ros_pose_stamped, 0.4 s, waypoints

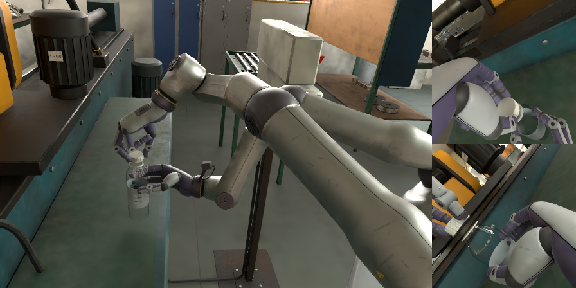R 704 37 107, 50 86 -5, 87 -50 1, 49, tips 18 18 137, 25 84 138, 6 84 138, -15 84 134. L 704 41 203, 5 -2 -100, -57 -82 -1, 29, tips 17 -29 137, 25 -75 138, 5 -74 138, -11 -28 71. Camera 155 605 629, 43 -78 -45, -86 -51 7
right_pose: {position: {x: 0.7040, y: 0.0368, z: 0.1068}, orientation: {x: -0.628, y: -0.365, z: -0.597, w: 0.341}}
right_gripper: {position: 0.0490}
right_thumb: {thumb_x: 0.0175, thumb_y: 0.0185, thumb_z: 0.1367}
right_index: {index_x: 0.0254, index_y: 0.0837, index_z: 0.1379}
right_middle: {middle_x: 0.0055, middle_y: 0.0842, middle_z: 0.1378}
right_ring: {ring_x: -0.0147, ring_y: 0.0840, ring_z: 0.1337}
left_pose: {position: {x: 0.7039, y: 0.0409, z: 0.2029}, orientation: {x: 0.955, y: -0.296, z: 0.028, w: 0.002}}
left_gripper: {position: 0.0293}
left_thumb: {thumb_x: 0.0175, thumb_y: -0.0288, thumb_z: 0.1366}
left_index: {index_x: 0.0246, index_y: -0.0752, index_z: 0.1378}
left_middle: {middle_x: 0.0055, middle_y: -0.0740, middle_z: 0.1376}
left_ring: {ring_x: -0.0110, ring_y: -0.0280, ring_z: 0.0709}

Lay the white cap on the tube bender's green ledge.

right_pose: {position: {x: 0.7030, y: 0.0368, z: 0.0995}, orientation: {x: -0.634, y: -0.365, z: -0.591, w: 0.341}}
right_gripper: {position: 0.0342}
right_thumb: {thumb_x: 0.0181, thumb_y: 0.0726, thumb_z: 0.1137}
right_index: {index_x: 0.0225, index_y: 0.0505, index_z: 0.1275}
right_middle: {middle_x: 0.0055, middle_y: 0.0670, middle_z: 0.1326}
right_ring: {ring_x: -0.0138, ring_y: 0.0755, ring_z: 0.1322}
left_pose: {position: {x: 0.7038, y: 0.0408, z: 0.2075}, orientation: {x: 0.955, y: -0.296, z: 0.028, w: 0.003}}
left_gripper: {position: 0.0144}
left_thumb: {thumb_x: 0.0179, thumb_y: -0.0511, thumb_z: 0.1304}
left_index: {index_x: 0.0237, index_y: -0.0620, index_z: 0.1339}
left_middle: {middle_x: 0.0055, middle_y: -0.0622, middle_z: 0.1326}
left_ring: {ring_x: -0.0109, ring_y: -0.0280, ring_z: 0.0707}
